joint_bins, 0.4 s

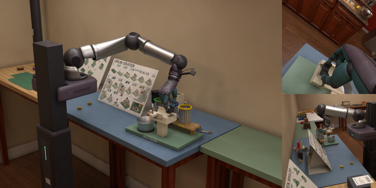R joints 23 78 -75 70 36 76 96, 262 -519 1070, 1 -9 -100, -100 -5 0, 22, tips 15 21 124, 15 70 125, 6 45 63, -10 43 56, -22 42 51. Torso joints 849. Base. Camera -1103 -1708 1759, 66 68 -32, 71 -70 0

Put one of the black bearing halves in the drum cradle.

128 129 129 128 129 126 128 17 128 128 128 128 128 128 128 128 128 128 128 128 128 128 128 128 128 128 128
